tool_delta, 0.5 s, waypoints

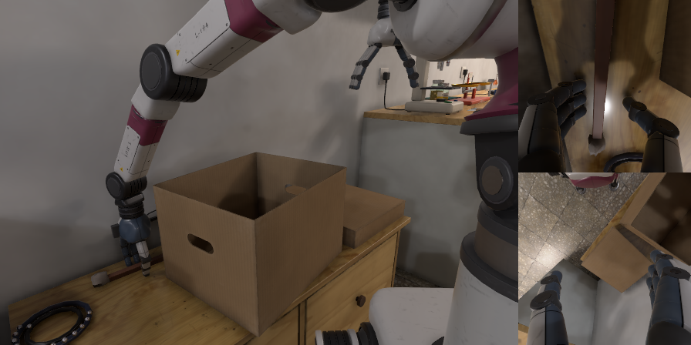R 319 25 806, 0 100 0, -100 0 6, 126, tips 0 -75 145, 23 74 147, 0 74 147, -23 74 147. L -333 474 700, 0 100 0, 62 0 -78, 54, tips 0 37 145, 23 -35 146, 0 -35 146, -23 -35 146. Camera 492, -1 31 95, 100 3 0

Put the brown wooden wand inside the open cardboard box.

R500500500 L500499501500500500501t500500500i500499500m500499500r500499500
